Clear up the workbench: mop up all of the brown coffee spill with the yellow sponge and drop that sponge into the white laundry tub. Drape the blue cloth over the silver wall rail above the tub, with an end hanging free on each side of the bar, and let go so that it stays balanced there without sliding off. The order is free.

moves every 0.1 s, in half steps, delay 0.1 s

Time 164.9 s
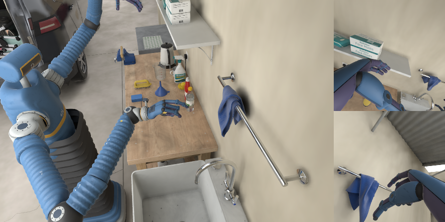C541 R508671447594534504534412468049t515496642i515586642m506534580r491532570e400698342 L444593573543553427421483441116t515527639i523389642m506389642r489388637e352646673

done
